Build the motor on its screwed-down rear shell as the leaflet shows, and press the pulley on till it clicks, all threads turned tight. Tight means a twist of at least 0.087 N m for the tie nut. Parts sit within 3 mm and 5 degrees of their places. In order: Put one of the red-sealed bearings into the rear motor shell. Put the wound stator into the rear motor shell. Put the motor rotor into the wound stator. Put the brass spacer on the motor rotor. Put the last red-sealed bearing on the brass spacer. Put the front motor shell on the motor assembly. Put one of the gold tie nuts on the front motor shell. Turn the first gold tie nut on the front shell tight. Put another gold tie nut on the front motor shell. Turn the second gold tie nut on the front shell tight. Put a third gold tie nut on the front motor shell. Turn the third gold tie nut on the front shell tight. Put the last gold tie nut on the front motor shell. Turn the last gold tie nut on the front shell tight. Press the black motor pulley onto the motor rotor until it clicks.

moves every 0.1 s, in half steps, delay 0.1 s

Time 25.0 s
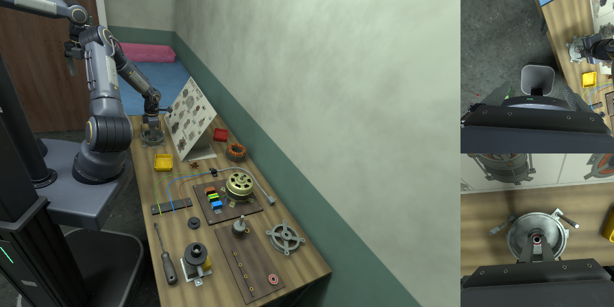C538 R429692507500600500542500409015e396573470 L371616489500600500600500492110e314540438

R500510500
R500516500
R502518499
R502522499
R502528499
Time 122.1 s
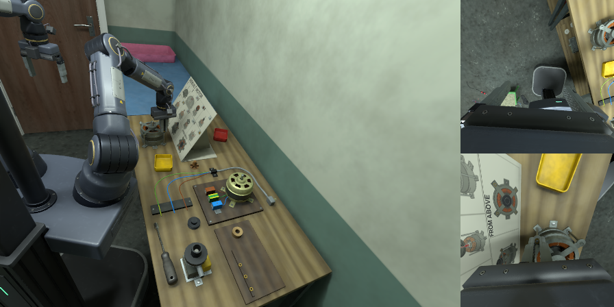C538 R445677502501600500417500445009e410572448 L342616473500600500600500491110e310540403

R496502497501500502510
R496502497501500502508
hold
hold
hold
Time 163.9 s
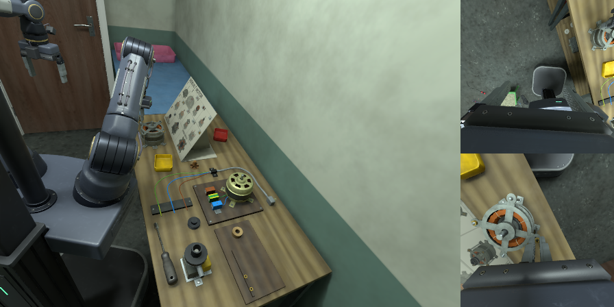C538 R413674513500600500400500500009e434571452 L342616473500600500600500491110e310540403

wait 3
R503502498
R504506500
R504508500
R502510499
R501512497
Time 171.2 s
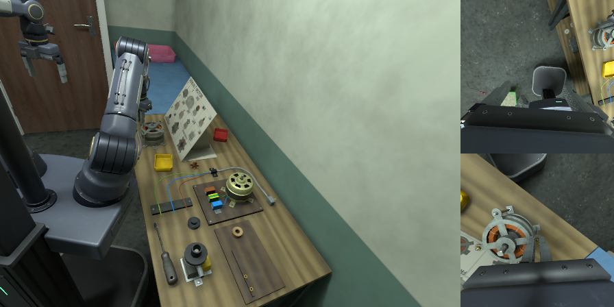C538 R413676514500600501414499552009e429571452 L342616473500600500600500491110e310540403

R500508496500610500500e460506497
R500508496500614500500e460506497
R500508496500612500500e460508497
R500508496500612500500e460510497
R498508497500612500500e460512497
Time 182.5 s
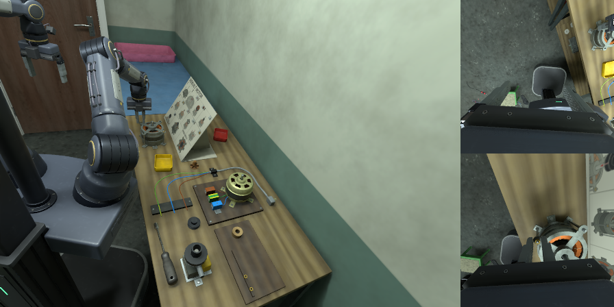C538 R413677514500600500594500534017e406575448 L342616473500600500600500491110e310540403

R502498499501394502500e533492507
R502498499498392501500
R502498499500394500500
R501498497500394500500
R503498496500394500500
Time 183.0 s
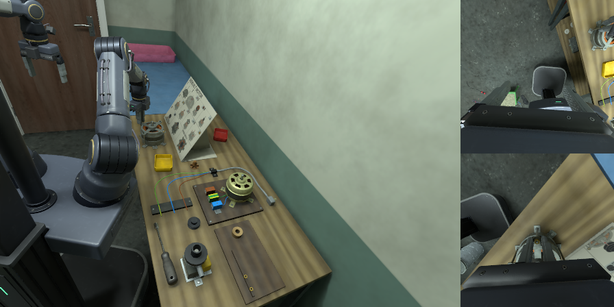C538 R413677514500600500521500598017e415573450 L342616473500600500600500491110e310541403

R502498499498396501500e531498506
R502498499498396501500
R501500497501394502500
R501500497501394502500
R501498497500394500500
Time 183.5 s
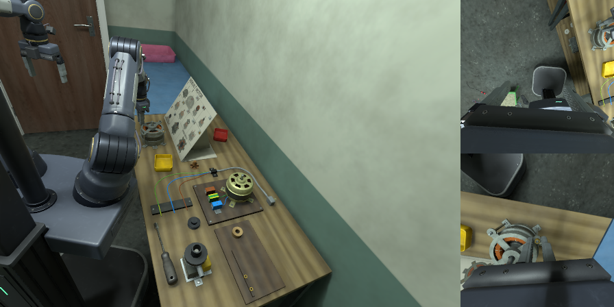C538 R413677513500600500429500570017e425572452 L342616473500600500600500491110e310540403

R502498499500394500500e529506507
R502498499498402501500
R501498497500440500500
R501498497500478500500
hold
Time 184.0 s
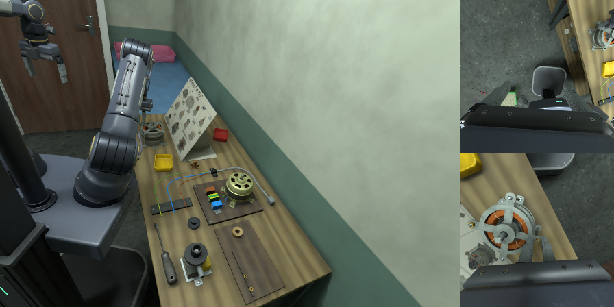C538 R413677513500600500400500500017e433572453 L342616473500600500600500491110e310540403

hold
R500500500501502502483
hold
R501498497500500500500
hold
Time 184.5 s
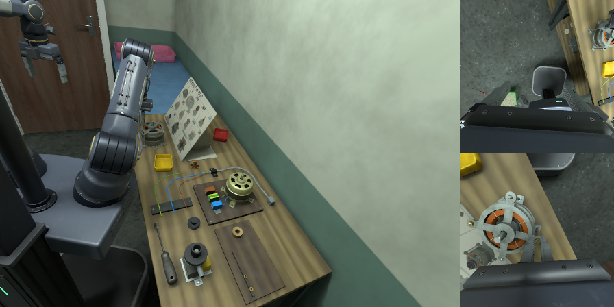C538 R413677514500600500400500500010e433573453 L342616473500600500600500491110e310540403

R503498496500508500500
R503498496500546500500
R503498496500588500500
R503498496499608498500e460496495
R501498497499612498500
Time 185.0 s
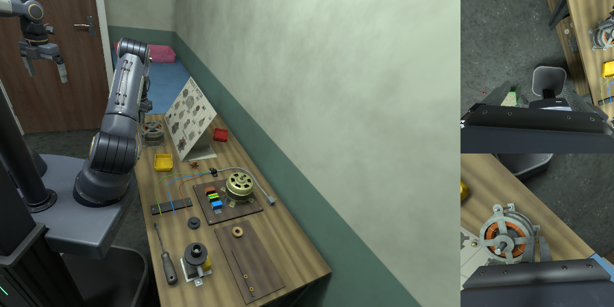C538 R413677514499600500410499543009e431572453 L342616473500600500600500491110e310540403

R501498497501610497500
R501498497501612497500
R501498497500610500500e459504493
R501498497500610500500
R499498498500608500500
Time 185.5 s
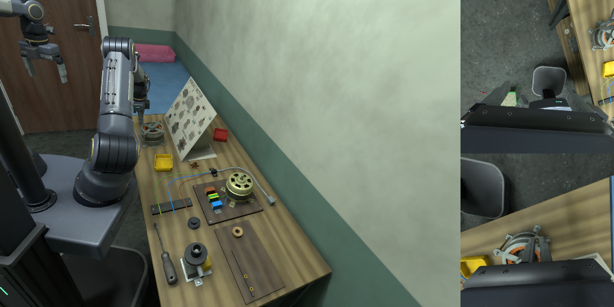C538 R414677513500600500492500600009e420572451 L342616473500600500600500491110e310540403

R499498498502612499500
R499498498501612497500e458510494
R499498498500612500500
R499498498500610500500
R499498498500612500500e460516495
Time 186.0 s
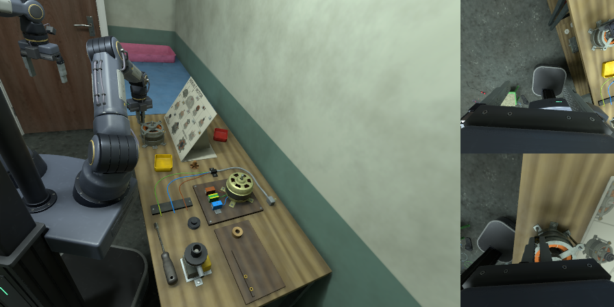C538 R414677513500600500583500556009e410574449 L342616473500600500600500491110e310540403

R500498500502610499500
R500498500502610499500
R500498500502612499500
R500498500502612499500e465522494
R502498499502610499500
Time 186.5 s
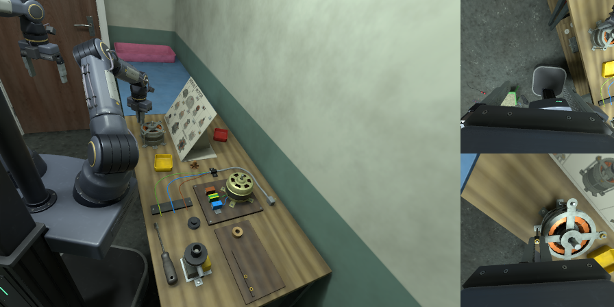C538 R413677513500600500590500456009e401578448 L342616473500600500600500491110e310540403

R502498499502608499500
R502498499500612500500e471524498
R501498497499612498500
R501498497499612498500
R501498497500610500500
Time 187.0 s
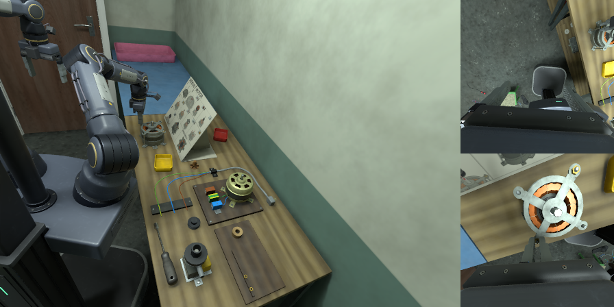C538 R413677514500600500508500400009e393584446 L342616473500600500600500491110e310540403

R501498497500612500500e476528498
R501498497499602498500
R500498496499562498500
R500498496500524500500
hold
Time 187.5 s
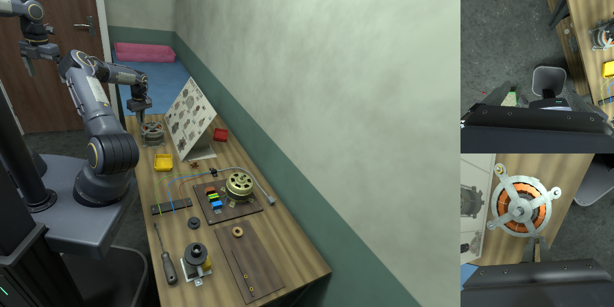C538 R413677514500600500433500425009e387589446 L342616473500600500600500491110e310540403

hold
R500498496500498500510
R500498496500498500508
hold
hold
R503498496
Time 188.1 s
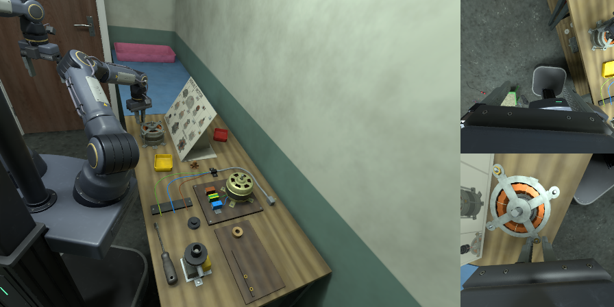C538 R413677514500600501433501426019e387589445 L342616473500600500600500491110e310540403

hold
R503500498500476500500
R502498499500434500500
R502498499498404501500e519484505
R502498499498394501500
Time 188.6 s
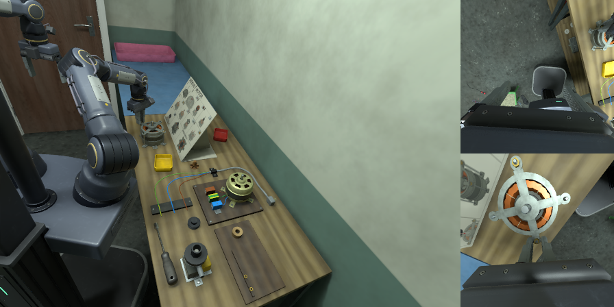C538 R413677514500600500460500408017e389587446 L342616473500600500600500491110e310540403

R501498497500392500500
R502498499501394502500e523480503
R501498497499394503500
R502498499500394500500
R503498498500396500500
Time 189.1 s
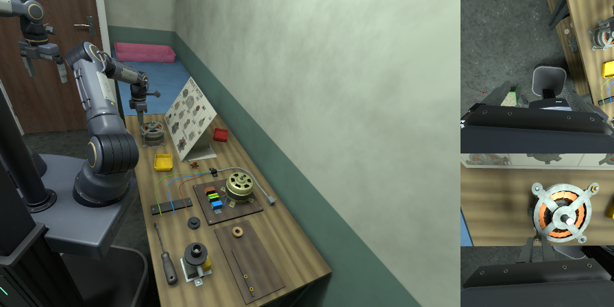C538 R413677513500600500557500418017e395581447 L342616473500600500600500491110e310540403

R503498496500394500500e526486506
R501498497500394500500
R501500497500392500500
R502498499499392503500e532486508
R502498499498394501500
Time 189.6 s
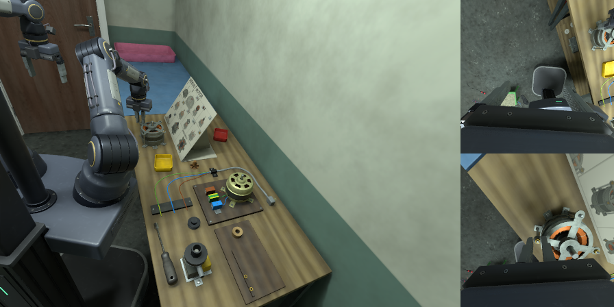C538 R413677513500600500600500504017e403576448 L342616473500600500600500491110e310540403

R502498499500394500500
R501498497500392500500
R501498497500394500500
R502498499500394500500e533494507
R502498499500396500500
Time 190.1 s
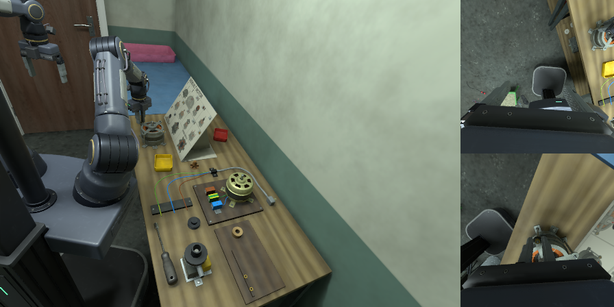C538 R413677513500600500550500587017e412573450 L342616473500600500600500491110e310540403

R501498497498396501500
R503498496498394501500e533498507
R502500499501392502500
R502500499501396502500
R502498499500394500500
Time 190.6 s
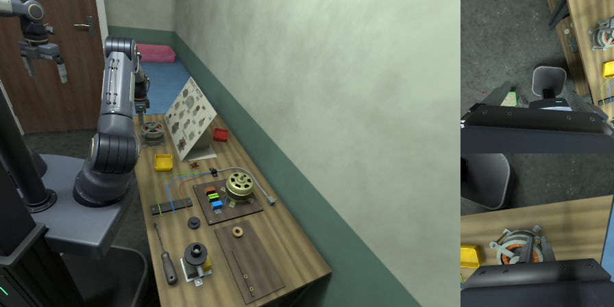C538 R413677514500600500453500589017e422572451 L342616473500600500600500491110e310540403

R501498497500394500500e531504506
R501498497498394501500
R501498497498418501500
R502498499500460500500
hold
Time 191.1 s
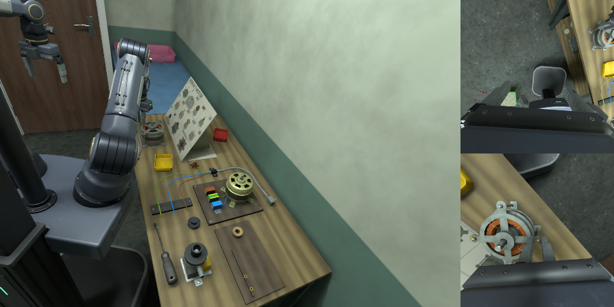C538 R414677514500600500402500522017e431572453 L342616473500600500600500491110e310541403

hold
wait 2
R501498497501500502483
hold
R501500497500500500500
hold
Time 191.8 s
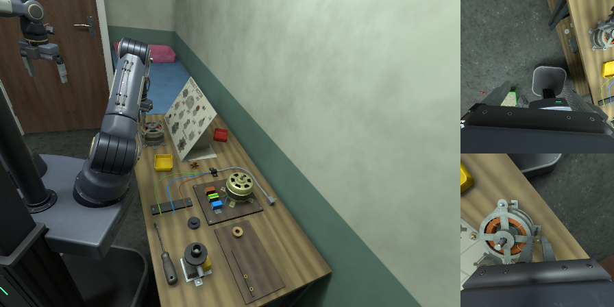C538 R413677513500600500402500521017e431572453 L342616473500600500600500491110e310541403

hold
hold
R502500499500524500500
R502500499500570500500
R501500497502600499500e461498496
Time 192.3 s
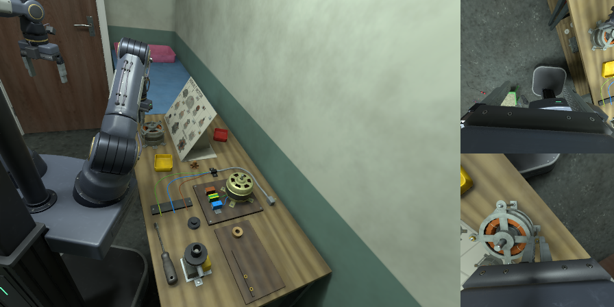C538 R413677513500600500404500528009e431572453 L342616473500600500600500491110e310541403

R501500497501608497500
R501500497499612498500
R501500497500610500500
R501500497500608500500e458504494
R501498497499610498500
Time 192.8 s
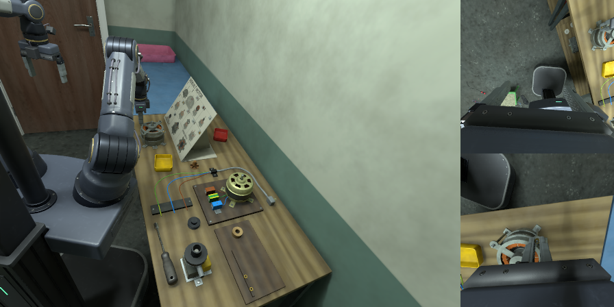C538 R413677513500600500472500596009e422572451 L342616473500600500600500491110e310540403

R501498497499608498500
R501498497502610499500
R501498497502612499500
R501498497499610498500e459516496
R501498497500610500500
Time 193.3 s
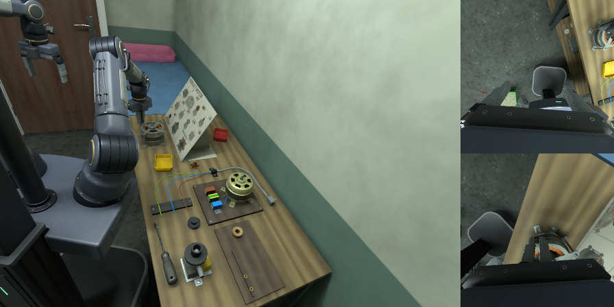C538 R413677513500600500569500572009e411573449 L342616473500600500600500491110e310540403

R501498497500608500500
R501498497500612500500
R501498497499612498500e461522496
R501498497499608498500
R501498497502608499500
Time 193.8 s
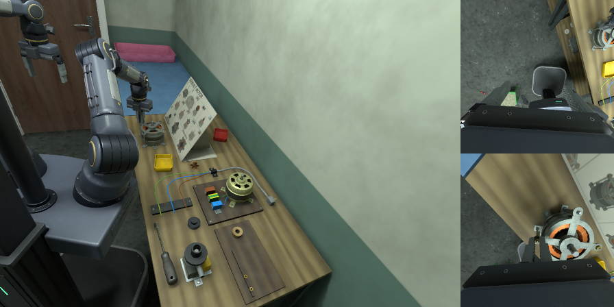C538 R413677513500600500597500476009e401577448 L342616473500600500600500491110e310540403

R501498497502612499500e468522495
R501498497500610500500
R501498497499610498500
R501498497499610498500e473526497
R501498497500610500500
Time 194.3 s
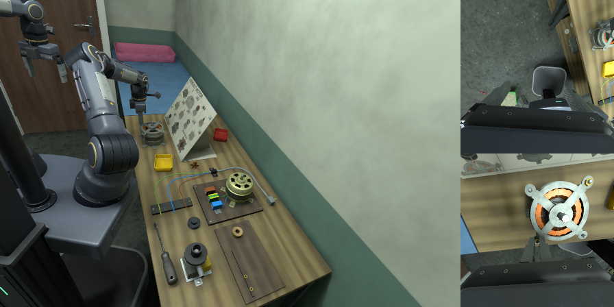C538 R413677514500600500528500404009e393583446 L342616473500600500600500491110e310540403

R501498497500608500500
R501498497500586500500e481522499
R500498496500542500500
hold
hold
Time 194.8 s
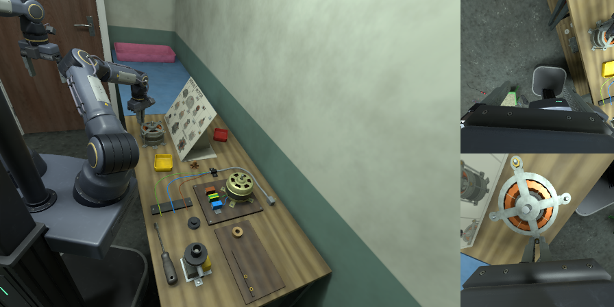C538 R414677514500600500450500413009e388588446 L342616473500600500600500491110e310540403

R500498496500498500510
R500498496500498500508
hold
hold
R502500499500492500500
R502500499500452500500
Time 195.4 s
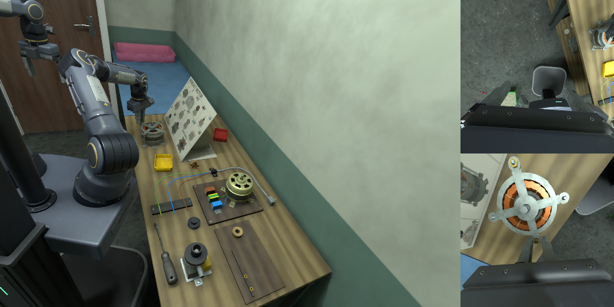C538 R413677513500600500450500413017e388588445 L342616473500600500600500491110e310540403

R502498499500412500500
R503498498500392500500
R503498498500390500500e524482505
R502498499498388501500
R501498497498390501500
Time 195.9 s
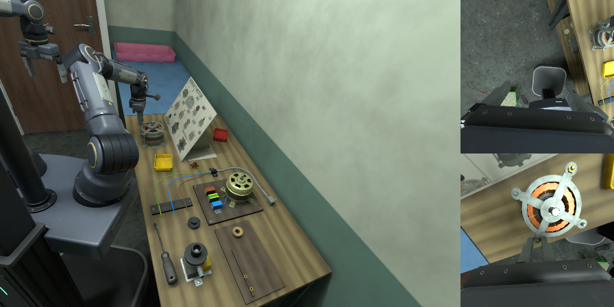C538 R413677513500600500524500403017e393583446 L342616473500600500600500491110e310540403

R502498499500388500500e528482505
R502498499501390502500
R501498497501392502500
R503498498500388500500e529484507
R501498497500388500500
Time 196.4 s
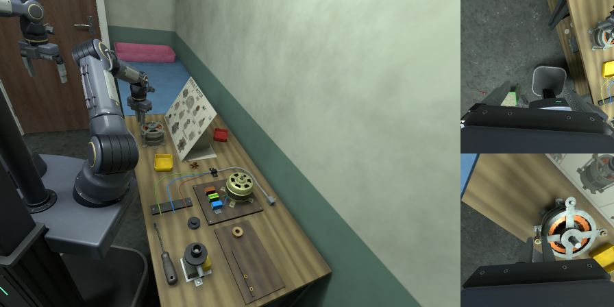C538 R413677514500600500596500472017e401577448 L342616473500600500600500491110e310541403

R501498497498388501500
R501498497498392501500e532492508
R502500499500392500500
R502498499500390500500
R503498498500390500500
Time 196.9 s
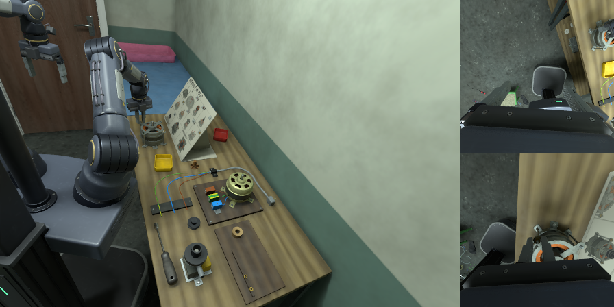C538 R413677514500600500572500569017e410574449 L342616473500600500600500491110e310540403

R502498499501390502500e535494506
R501498497501388502500
R501498497500388500500
R501500497500398500500
R502498499500436500500
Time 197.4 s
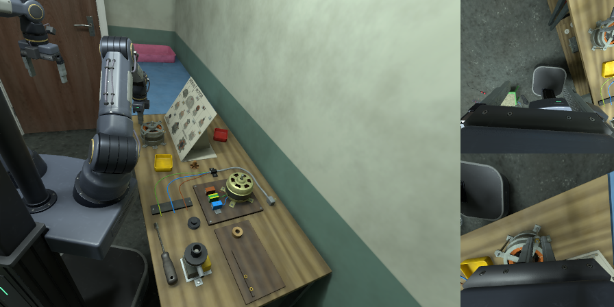C538 R413677513500600500477500597017e420572451 L342616473500600500600500491110e310541403

R501498497500478500500
hold
hold
R502498499500500500483
hold
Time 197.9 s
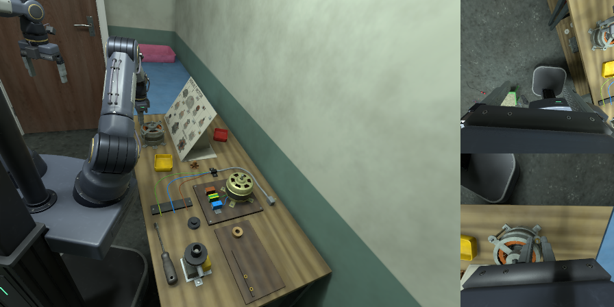C538 R413677513500600500450500586017e423571451 L342616473500600500600500491110e310541403

R501500497
hold
hold
hold
R501498497500508500500
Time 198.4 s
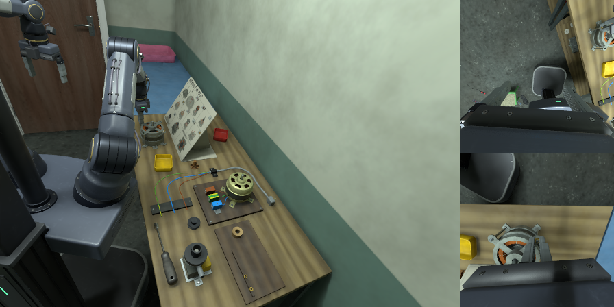C538 R413677514500600500449500586009e423571451 L342616473500600500600500491110e310541403

R501498497500544500500e479504500
R501498497500584500500
R499498498500602500500
R499498498500604500500
R499498498500604500500e459510496
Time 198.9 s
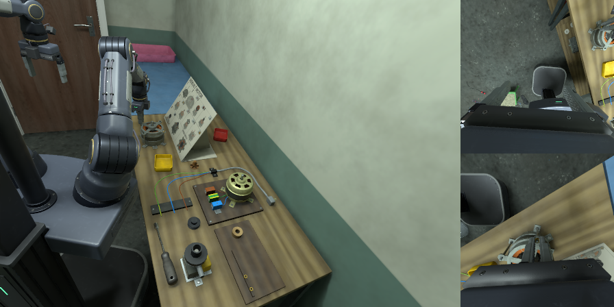C538 R414677513500600500510500599009e418572450 L342616473500600500600500491110e310541403

R499498498500604500500
R499498498502604499500
R499498498502604499500
R499498498500604500500
R499498498500604500500e464518497
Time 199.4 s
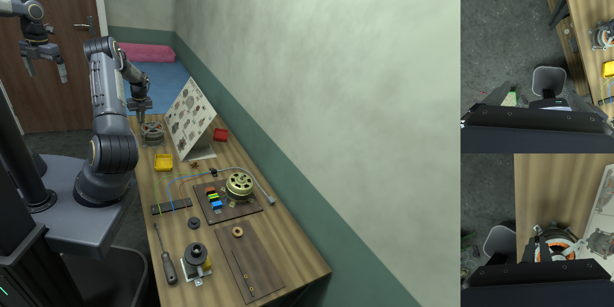C538 R414677513500600500589500546009e408574449 L342616473500600500600500491110e310540403

R500498500500604500500
R500498500500606500500
R500498500502604499500
R500498500501602497500e466522496
R502498499501604497500
